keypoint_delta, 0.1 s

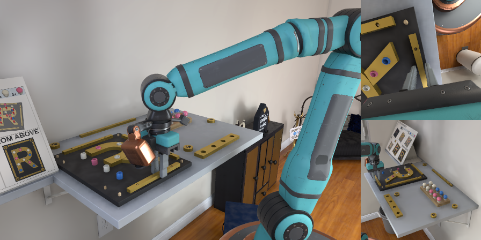R -56 405 718, 0 100 0, 76 0 -65, 22. Camera 437, 0 33 94, 100 -1 0

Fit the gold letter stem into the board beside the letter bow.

R516481518
